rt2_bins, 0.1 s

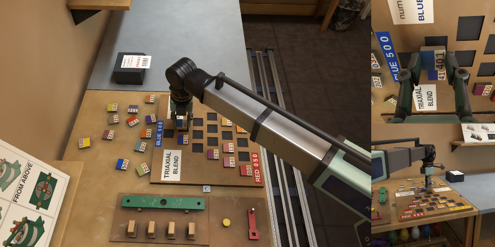R 626 -471 57, 0 0 -100, -100 0 0, 35. Base. Camera 594 131 842, 2 -60 -80, -100 -4 0

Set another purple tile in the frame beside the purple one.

0 128 128 128 128 128 128 186 128 128 128
